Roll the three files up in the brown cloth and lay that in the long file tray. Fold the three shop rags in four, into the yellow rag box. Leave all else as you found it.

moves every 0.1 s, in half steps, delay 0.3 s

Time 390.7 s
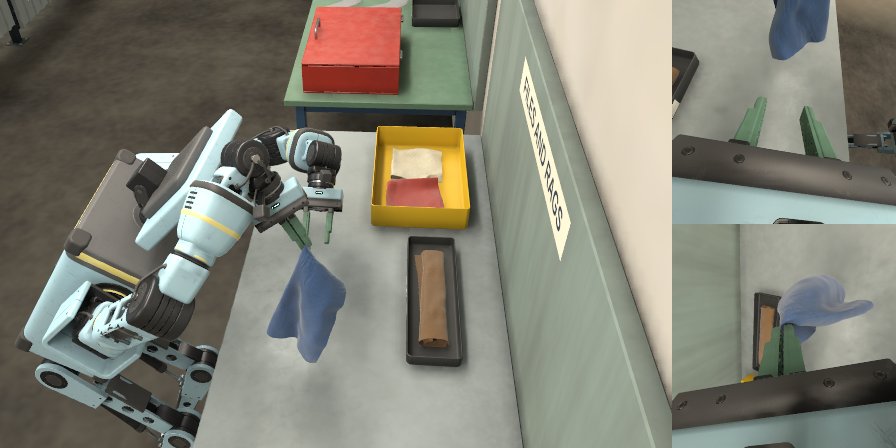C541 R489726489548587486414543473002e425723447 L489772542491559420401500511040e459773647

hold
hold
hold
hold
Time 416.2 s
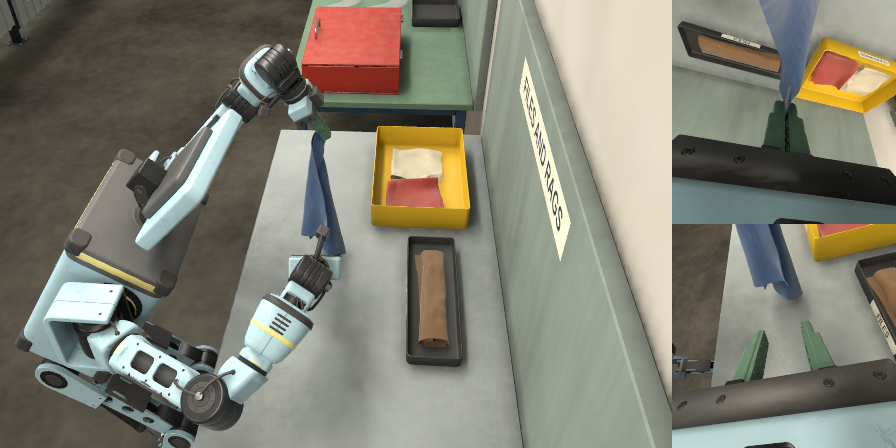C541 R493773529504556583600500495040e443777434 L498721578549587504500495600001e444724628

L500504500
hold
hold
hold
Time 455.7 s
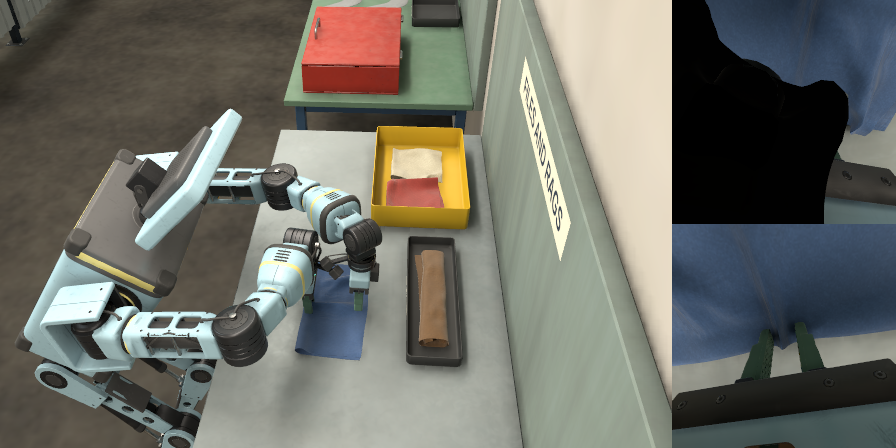C541 R484822536504600500491500400027e454763464 L515815534496600500508500600046e467767592

R500506500500500500496
hold
hold
R500506498500500500495
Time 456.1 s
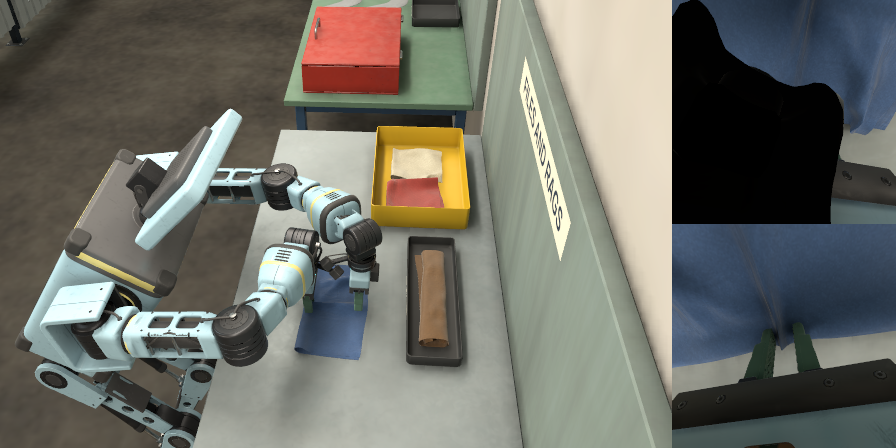C541 R484822536503600500491500400019e454763464 L515815534496600500508500600046e467767592

hold
hold
R500506500498498500496
hold
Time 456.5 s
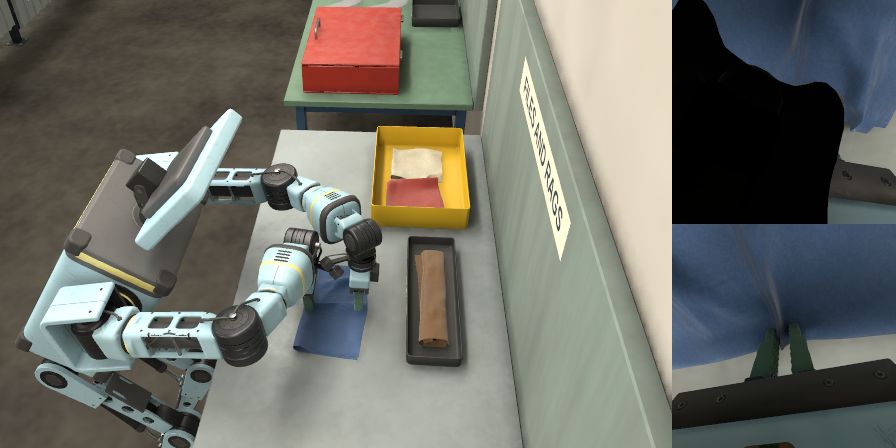C541 R484822536504600500491500400014e454763464 L515815534496600500508500600046e467767592

hold
R500506498500500500497
hold
hold
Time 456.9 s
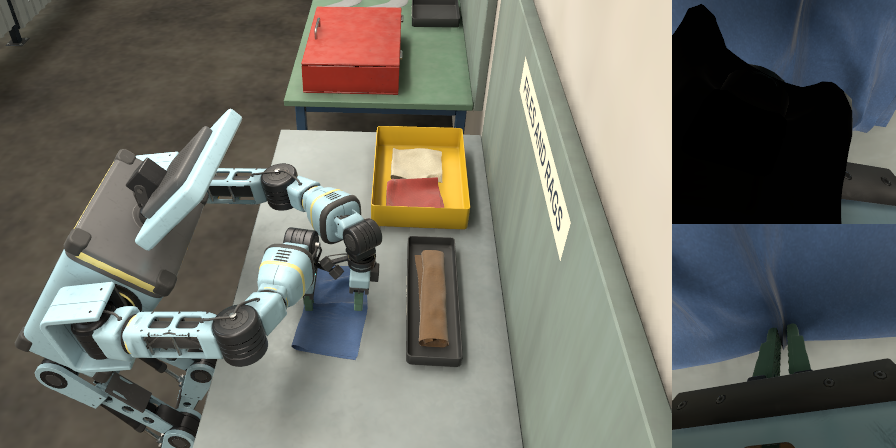C541 R484822536504600500492500400010e454763464 L515815534496600500508500600046e467767592

hold
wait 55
R500494498 L500510498
R500482498 L500520498
R500478500e496482501 L500522498
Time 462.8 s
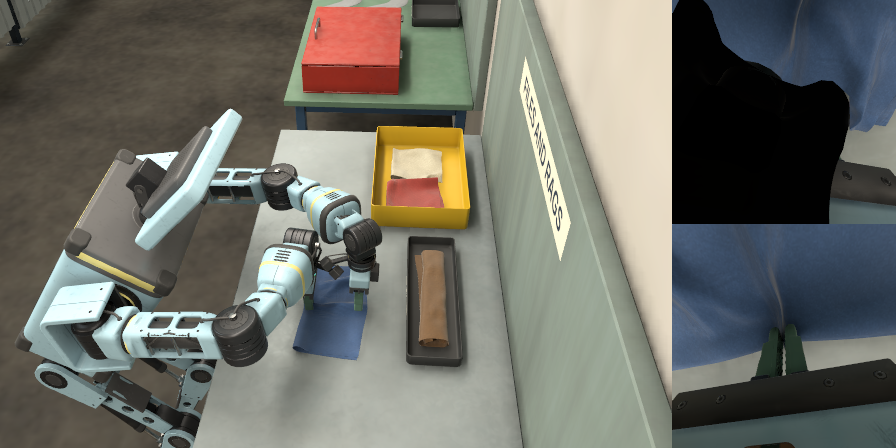C541 R484822536504600500492500400006e454763464 L515815534496600500508500600046e467767592

R500484500 L500518500
R500492500 L500518500
L500516500
L500514500
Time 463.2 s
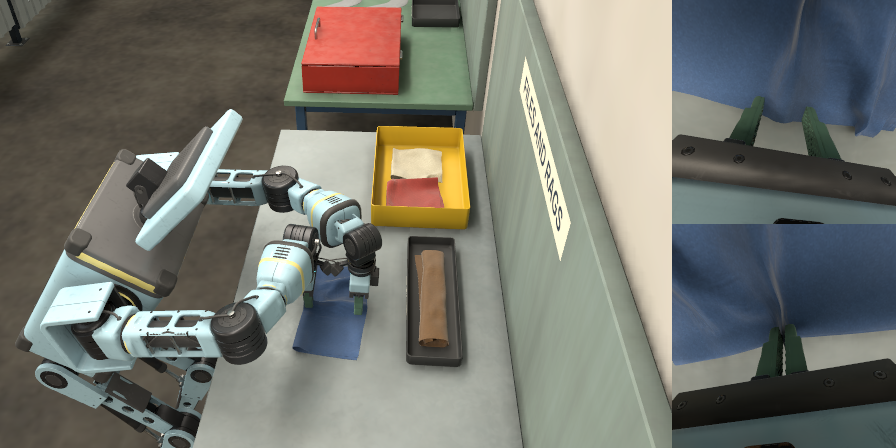C541 R484818536504600500492500400006e454761464 L515819533496600500508500600046e467770592

L500510500
hold
L500510500
L500510500500500500495
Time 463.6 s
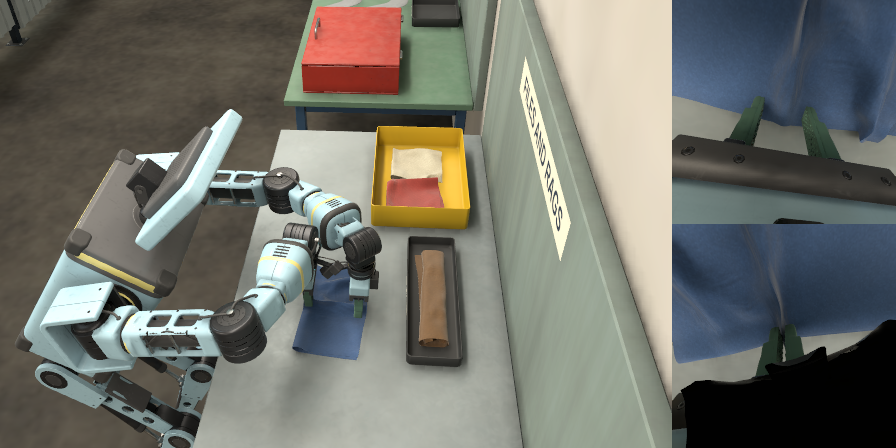C541 R484818536504600500492500400006e454760464 L515821533497600500508500600045e467771592

hold
hold
hold
L500510500500500502495
R500502500
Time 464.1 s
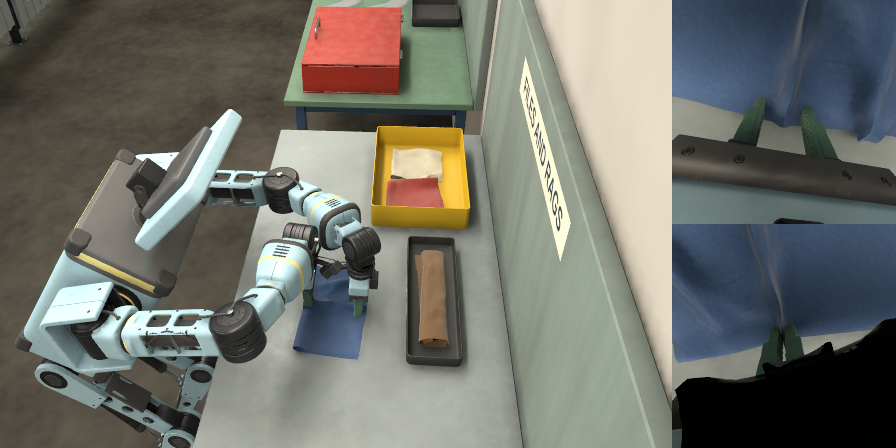C541 R484818536504600500492500400006e454761464 L515821533497600500508500600041e467771592

hold
hold
L500510500500500500495
hold
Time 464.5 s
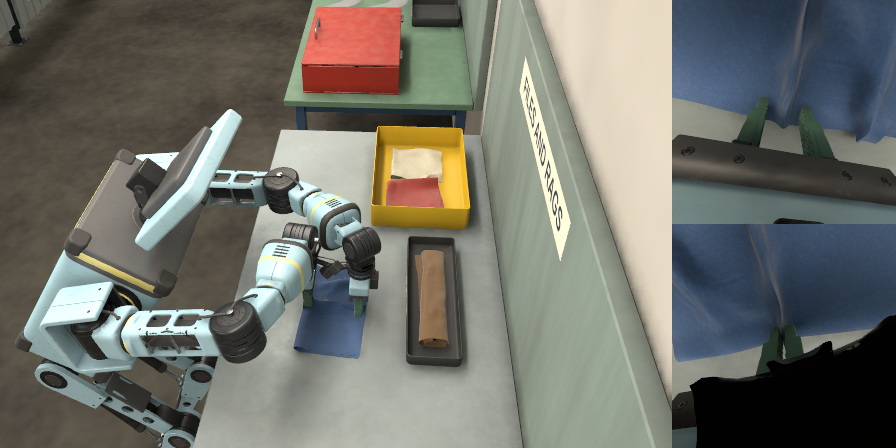C541 R484818536504600500492500400006e454761464 L515821533497600500508500600036e467771592

R502502500 L500510502500500502495
hold
R502504500 L500510500500500502495
R500504502
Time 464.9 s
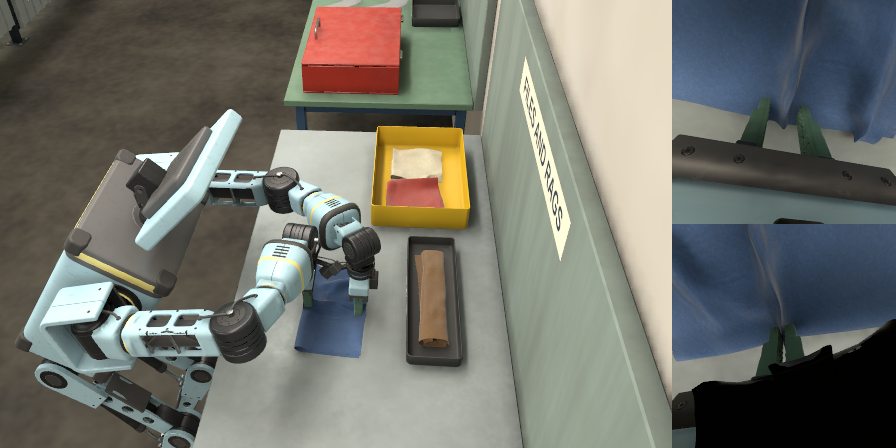C541 R484818536504600500492500400006e454761464 L515821533497600500508500600027e467771592

R500504500 L500510500500500500495
R500504500
L500510500500500502494
hold
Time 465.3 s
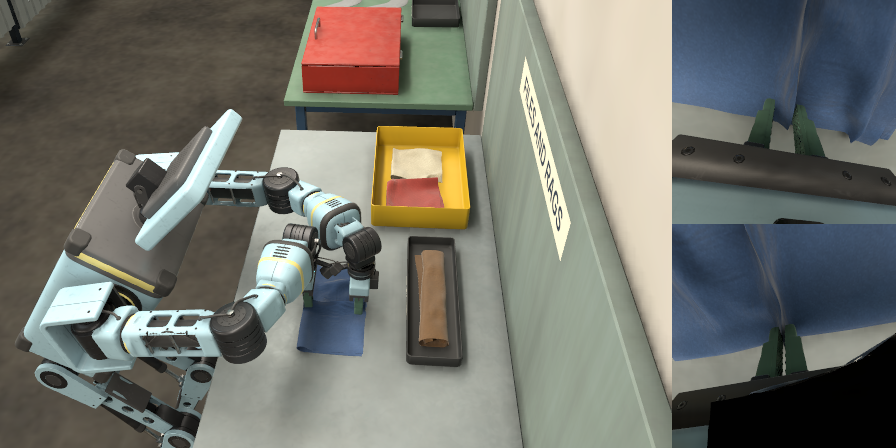C541 R484819536504600500492500400006e454761464 L515821533497600500508500600018e467771592

R502504500 L500510500500500500496
hold
hold
R500502500 L500510502500500502496
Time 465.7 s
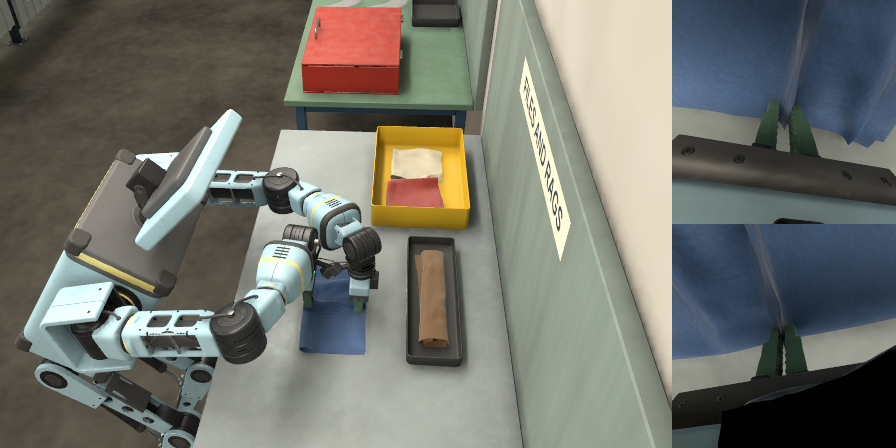C541 R484819536504600500492500400006e454761464 L515821533497600500508500600010e467771592

hold
L500510500
hold
hold
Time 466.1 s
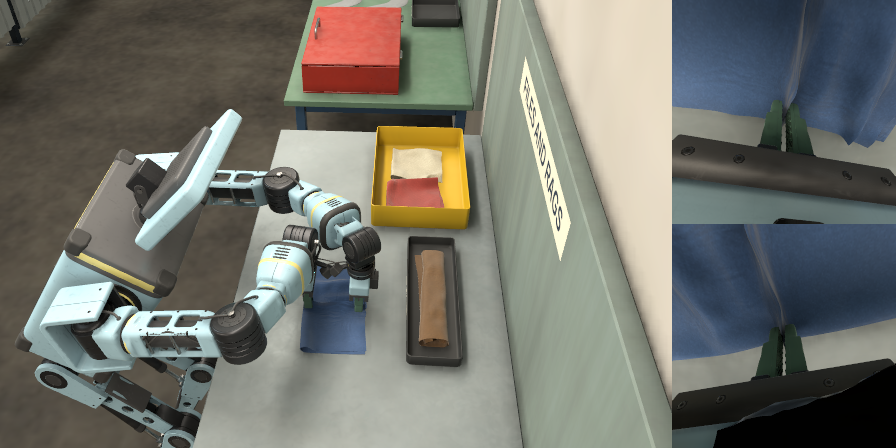C541 R484820536504600500492500400006e454762464 L515821533497600500508500600006e467771593

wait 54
R502488500 L500492500
R502474500 L500476500
R500466500 L498462500
R498464500 L498456500500502500495
R500462500 L500456500
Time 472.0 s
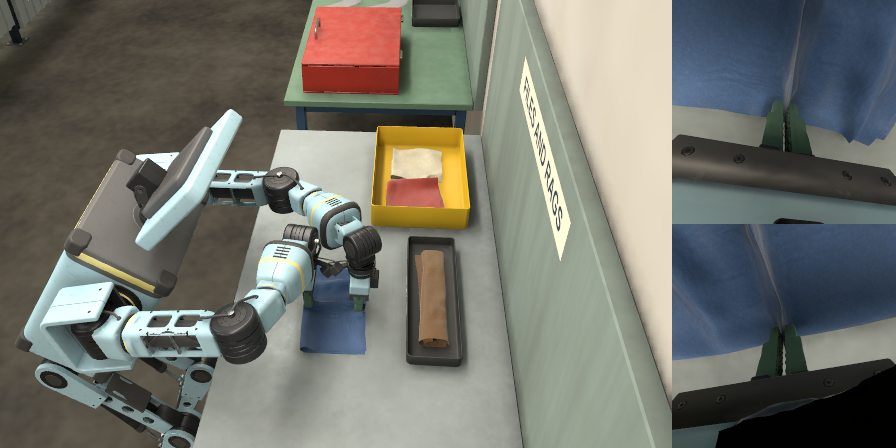C541 R484817536504600500492500400006e454760464 L515819533496600500508500600003e467770592

R500462500 L500456502500498500500
R500458500500496500500 L500452502500494500500
R500454500500492500500e492474502 L499450504500492500500
R498450498500490500500e491468504 L497448507500490502500
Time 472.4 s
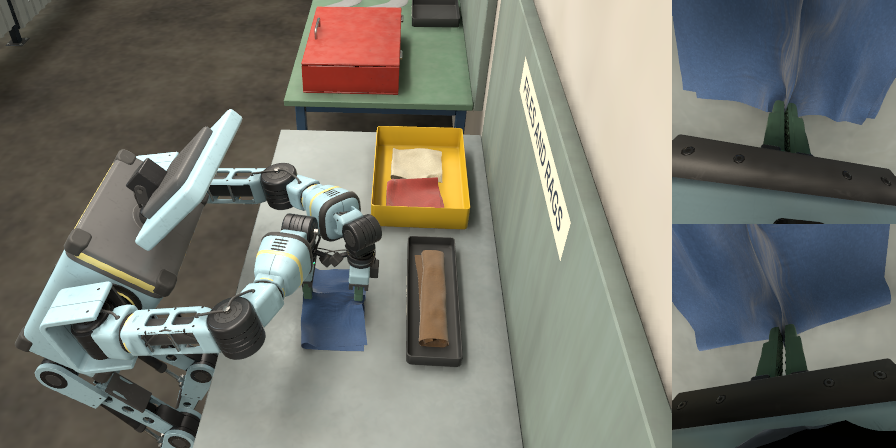C541 R484809536504600500492500400006e453757465 L515809533497600500508500600002e466765591

R496446499500488498500e491470504 L498446511500488502500
R496446499500488498500 L499446513500488502500
R498448498500490500500 L497448513500490500500
R498452498500490500500 L497454513500490500500
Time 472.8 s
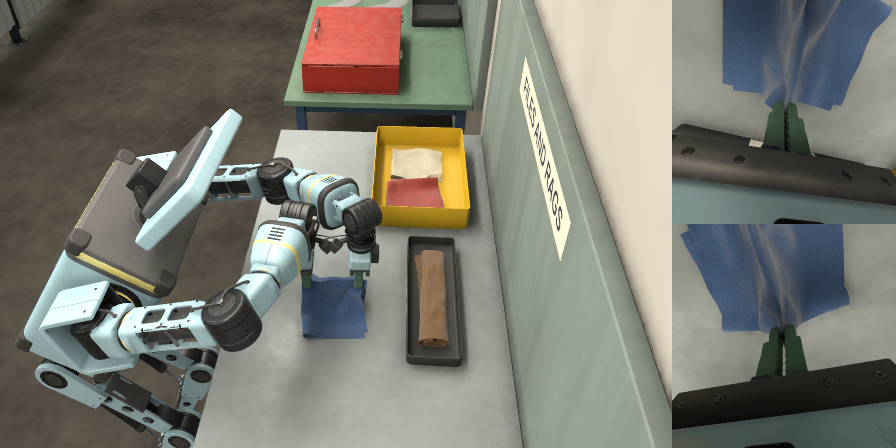C541 R483798536504600500500500400006e451751465 L514797535496600500500500600002e464759589

R498460498500488498500 L497460513500486502500e490474502
R502466498497480497500 L496466511498478500500
R503468497495472497500 L498470511495472497500
R505470497495468497500 L498472511495468495500
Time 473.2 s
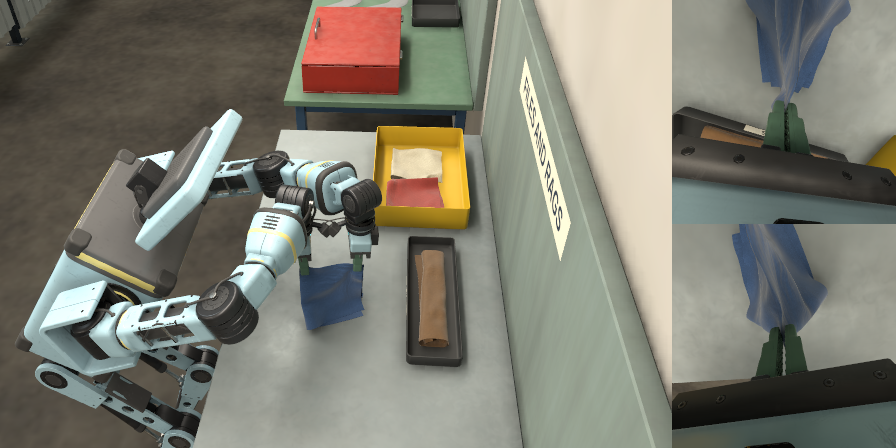C541 R483787535505600500508500400006e449746466 L514787538495600499491500600002e463754590

R507470494495468495500 L496470511495466495500
R507472492495468495500 L496470509495466497500
R507472494495468495500 L496472511495468497500
R511472494495468495500 L496474511495468495500
